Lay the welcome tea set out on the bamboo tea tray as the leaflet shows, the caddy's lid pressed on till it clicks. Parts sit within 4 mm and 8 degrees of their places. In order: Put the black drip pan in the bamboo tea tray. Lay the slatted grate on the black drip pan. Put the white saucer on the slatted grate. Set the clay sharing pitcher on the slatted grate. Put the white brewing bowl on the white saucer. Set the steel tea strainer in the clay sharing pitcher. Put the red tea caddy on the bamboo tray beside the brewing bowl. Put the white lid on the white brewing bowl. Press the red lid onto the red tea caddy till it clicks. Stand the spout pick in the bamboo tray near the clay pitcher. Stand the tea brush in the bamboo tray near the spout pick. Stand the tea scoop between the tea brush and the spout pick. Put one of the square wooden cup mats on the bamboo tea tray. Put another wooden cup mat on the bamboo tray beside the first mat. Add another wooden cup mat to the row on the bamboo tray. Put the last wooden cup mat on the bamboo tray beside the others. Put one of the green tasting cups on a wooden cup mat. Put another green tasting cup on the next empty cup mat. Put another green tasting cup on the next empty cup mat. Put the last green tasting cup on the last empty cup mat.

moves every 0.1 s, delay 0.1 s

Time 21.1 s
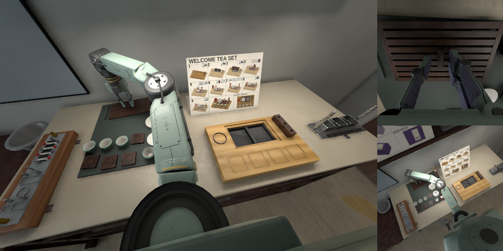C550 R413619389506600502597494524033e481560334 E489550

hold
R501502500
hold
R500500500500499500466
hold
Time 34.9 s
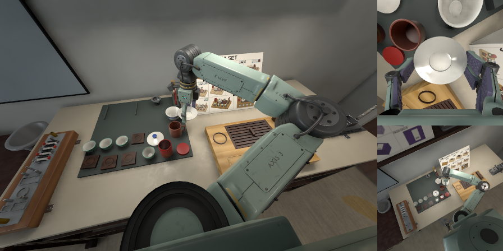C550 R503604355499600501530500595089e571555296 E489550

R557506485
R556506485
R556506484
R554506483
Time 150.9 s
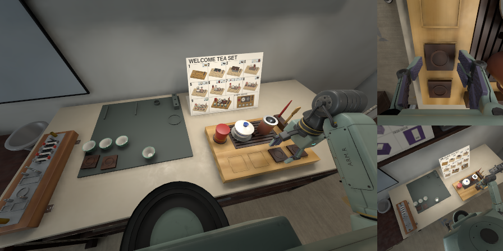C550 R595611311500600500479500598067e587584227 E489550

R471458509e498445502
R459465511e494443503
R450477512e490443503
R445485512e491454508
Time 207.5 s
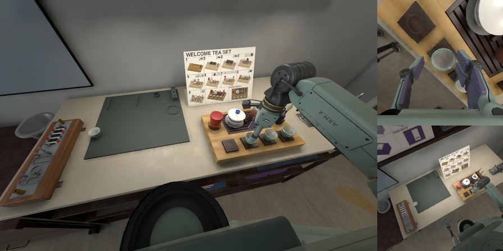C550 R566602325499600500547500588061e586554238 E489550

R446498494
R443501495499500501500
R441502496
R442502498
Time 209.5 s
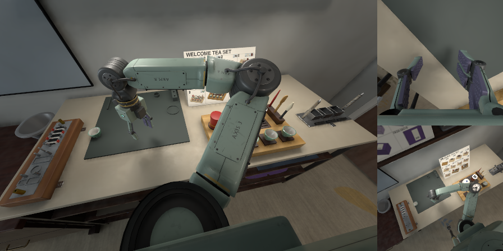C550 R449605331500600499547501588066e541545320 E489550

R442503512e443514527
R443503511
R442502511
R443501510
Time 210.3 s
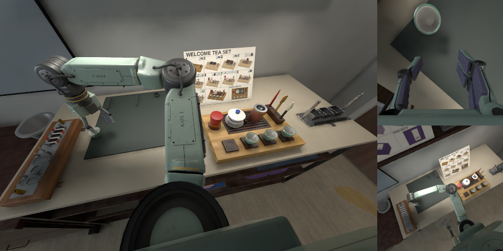C550 R402607338500600499547501588066e495550333 E489550

R459510506
R474512505
R488511503
R497506502
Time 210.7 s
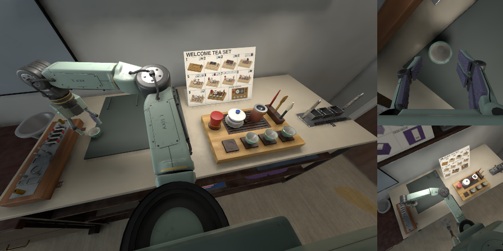C550 R387611340500600499547501588066e477553331 E489550

hold
hold
hold
R500506501
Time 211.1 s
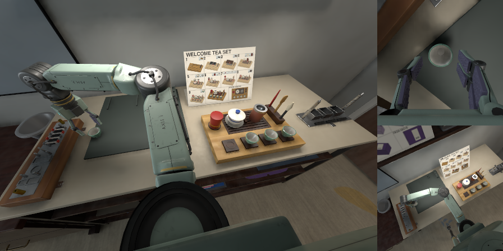C550 R386612340500600500547501588066e477554331 E489550

R500513501
R501518501
R501518500
R501515500
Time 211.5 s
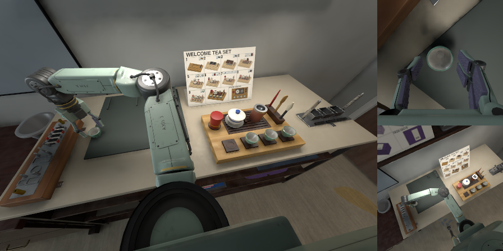C550 R387617340500600500547501588066e477556332 E489550

R500511500
R500506501
R500503500
hold
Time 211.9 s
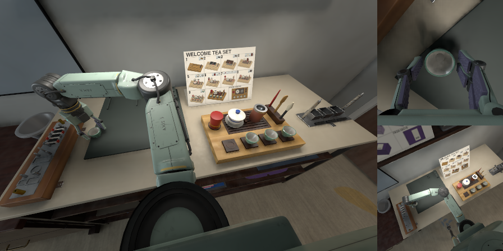C550 R387621340499600500547501588066e477558333 E489550

R500500500500500500480
hold
hold
hold
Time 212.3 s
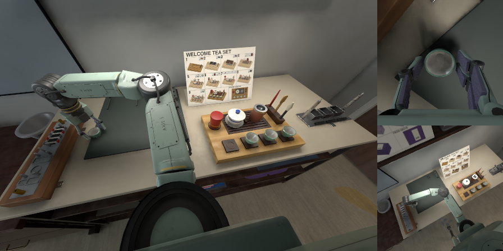C550 R387621340499600500547501588060e477558333 E489550

hold
hold
hold
R500500500500500500493
R500500500500500500504
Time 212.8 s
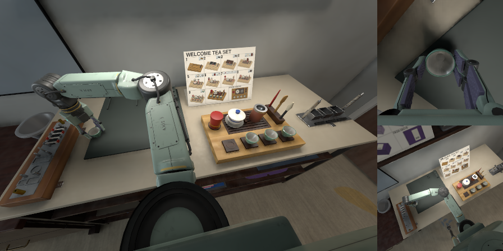C550 R387621340499600500547501588051e477558333 E489550

hold
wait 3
R506493499
R514486498
R528484497
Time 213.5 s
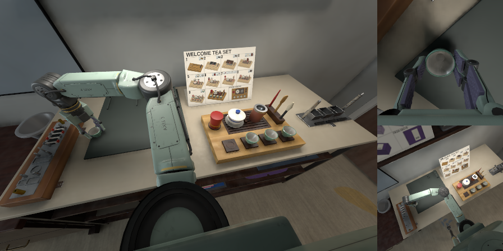C550 R388620340499600500547500588051e478558333 E489550

R540488495
R550492494
R554494493
R556495492
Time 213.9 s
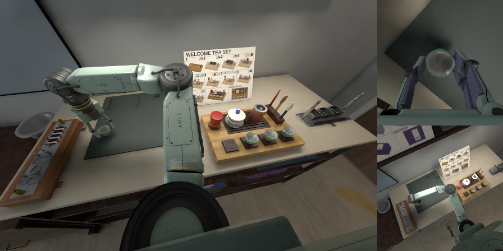C550 R405615338499600500547500588051e493553334 E489550

R557495492
R557495493
R555495493e553499488
R556495493e553502485
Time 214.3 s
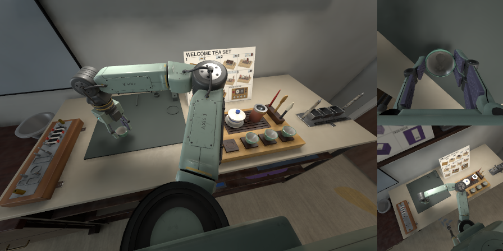C550 R428613336499600500547500588051e516551332 E489550

R556495493
R557495493
R557495492
R556495492
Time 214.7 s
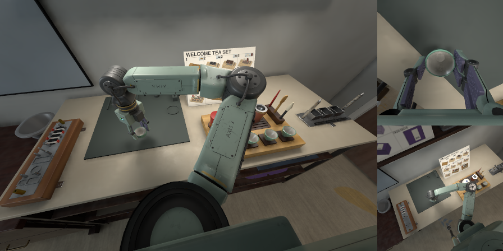C550 R450611333499600500547500588051e538551324 E489550

R556495493
R555496493
R556496493
R557495493
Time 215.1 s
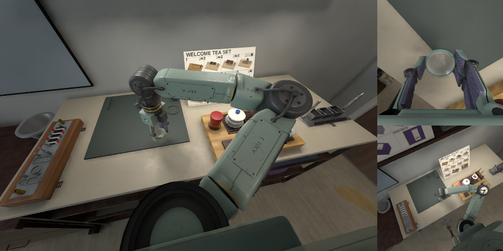C550 R473609330499600500547500588051e559553310 E489550

R556495493
R557495493
R555495493
R555495493
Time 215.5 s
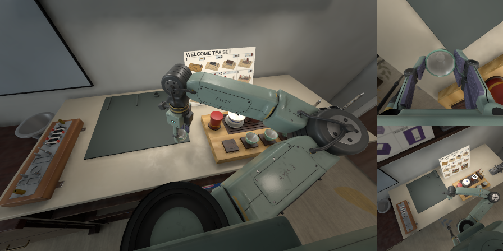C550 R496607327499600500547500588051e576557290 E489550

R555496493e521501444
R557496493e517498442
R557495493e511491442
R556495493e507492445
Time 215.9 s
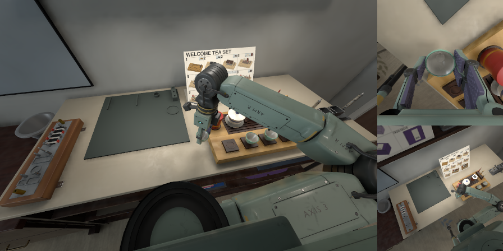C550 R519605324499600500547500588051e585559268 E489550

R555496493e504497452
R552498494e502503461
R545502495e498493466
R532507496e497492475
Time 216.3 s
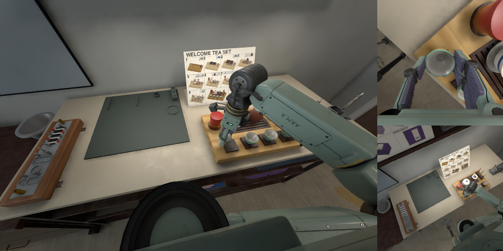C550 R540604322499600500547501588051e587559248 E489550

R519510497e499498484
R507508499e500502495
hold
R500500500500500500500
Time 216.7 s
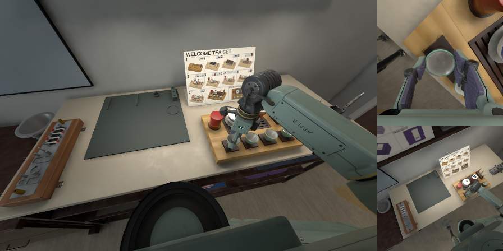C550 R548607321499600500547500588051e587557240 E489550

hold
R500501501
R500504501
R499508501
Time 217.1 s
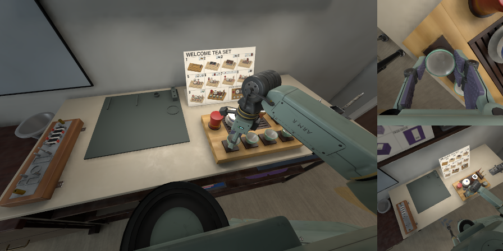C550 R548607321499600500547500588051e587557240 E489550

R499509500
R500507500
R500504500
hold
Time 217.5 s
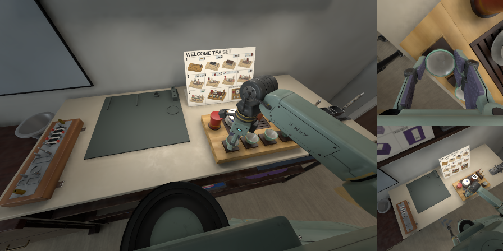C550 R547610321499600500547501588051e587559241 E489550

hold
R500501500500500500510
hold
hold
hold
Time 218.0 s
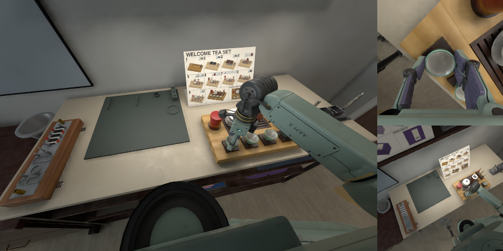C550 R547611321500600500547500588056e587559240 E489550

hold
hold
R500494500
R500483500
R500468500
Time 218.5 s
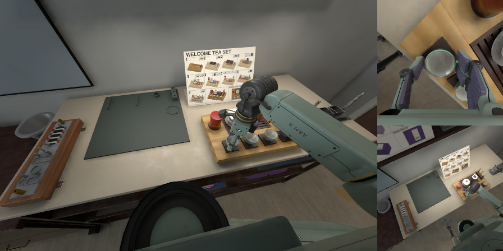C550 R547610321499600500547500588061e587559240 E489550

R500456500
R500447500500500500529
R500443500
R500444500
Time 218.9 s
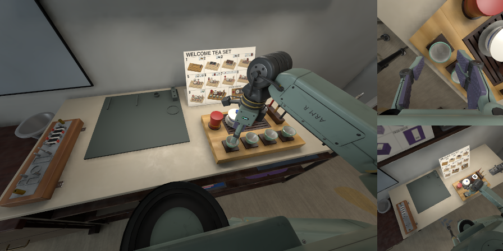C550 R547593321500600500547500588061e585551241 E489550

R500447501
R500455501
R500467500e497491510
R500480500
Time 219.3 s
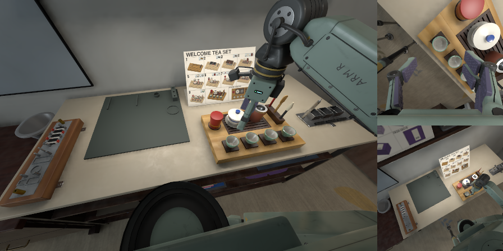C550 R547572321499600500547500588090e582541243 E489550

hold
hold
hold
hold
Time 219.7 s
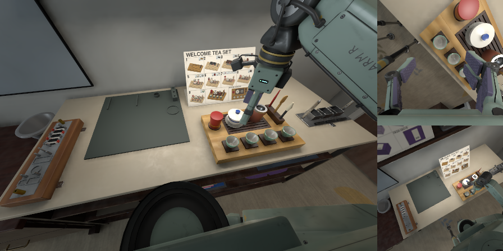C550 R547567321499600500547500588090e582541245 E489550

hold
hold
hold
hold
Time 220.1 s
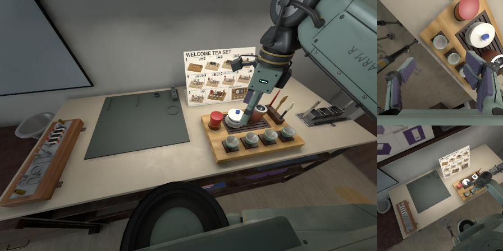C550 R547567321500600500547500588090e582541245 E489550

hold
hold
hold
hold
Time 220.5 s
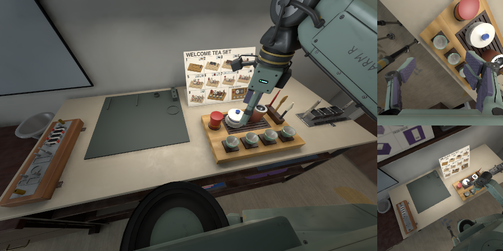C550 R547567321500600500547500588090e582541245 E489550

done
